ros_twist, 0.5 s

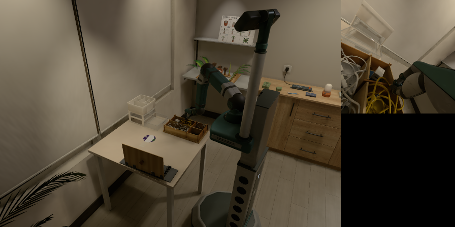R 560 -249 87, 27 -13 -96, 83 -47 30, 0, tips 14 42 124, 24 46 124, 5 49 125. Base. Camera -329 1239 1151, 50 -70 -51, -82 -58 0

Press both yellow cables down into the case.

twist: {linear: {x: -0.010, y: 0.009, z: -0.011}, angular: {x: -0.12, y: 0.06, z: 0.12}}
gripper: {position: 0.000}
thumb: {thumb_x: 0.000, thumb_y: 0.000, thumb_z: 0.000}
index: {index_x: 0.000, index_y: 0.000, index_z: 0.000}
middle: {middle_x: 0.000, middle_y: 0.000, middle_z: 0.000}
cmd_vel: {linear: {x: 0.000, y: 0.000}, angular: {z: 0.000}}
